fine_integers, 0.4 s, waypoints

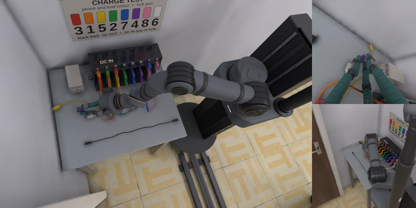R 759 -107 53, 78 -25 -57, 54 -18 82, 19. Base. Camera 678 266 960, -27 -32 -91, -94 30 17
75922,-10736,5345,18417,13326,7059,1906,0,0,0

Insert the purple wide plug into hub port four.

68798,-3488,11476,20024,9681,5093,12,1,-2,-1
